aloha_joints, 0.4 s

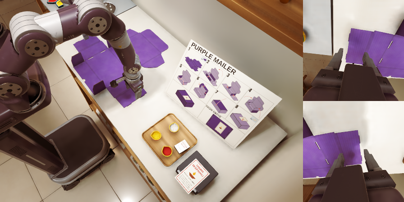R joints 12 51 25 91 15 15 -26, 434 -250 53, -1 7 -100, 0 -100 -7, 63. L joints 12 50 26 90 17 14 -28, 437 250 53, 1 -7 -100, -1 -100 7, 63. Torso joints 804. Base. Camera 167 -734 917, 30 39 -87, 78 -62 -1
[0.202, 0.877, 0.459, 1.574, 0.290, 0.246, -0.490, 0.67, 0.203, 0.890, 0.437, 1.582, 0.268, 0.262, -0.460, 0.67, 0.804, 0.000, 0.000, 0.000]

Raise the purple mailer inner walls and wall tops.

[0.203, 0.880, 0.459, 1.578, 0.276, 0.235, -0.476, 0.67, 0.201, 0.894, 0.432, 1.588, 0.234, 0.254, -0.426, 0.67, 0.804, 0.000, 0.000, 0.000]
